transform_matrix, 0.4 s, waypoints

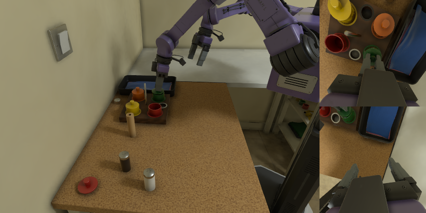R 495 58 163, 17 26 -95, 84 -55 0, 92. L 549 289 91, 15 14 -98, 66 -75 0, 17. Base. Camera 8 932 532, 54 -64 -55, -78 -63 -3
right matrix: 0.517 0.838 0.172 0.495 0.796 -0.545 0.264 0.058 0.315 0.000 -0.949 0.163; gripper: 0.092
left matrix: 0.732 0.664 0.153 0.549 0.649 -0.748 0.138 0.289 0.206 -0.001 -0.979 0.091; gripper: 0.017
base: 0.000 0.000 0.000

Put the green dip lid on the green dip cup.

right matrix: 0.517 0.838 0.172 0.494 0.796 -0.545 0.264 0.058 0.315 0.001 -0.949 0.163
left matrix: 0.726 0.670 0.153 0.549 0.656 -0.742 0.139 0.289 0.207 0.000 -0.978 0.081; gripper: 0.014
